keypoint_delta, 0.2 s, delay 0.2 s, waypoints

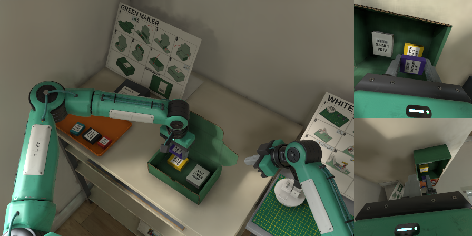R 225 925 559, -51 78 36, -59 0 -81, 0. L -3 1006 648, -1 100 1, -81 -1 58, 55. Base. Camera 1896, 0 78 62, 100 0 0

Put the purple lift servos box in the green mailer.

R499500501502500499502500499 L499553500507501494491500505 B500500500
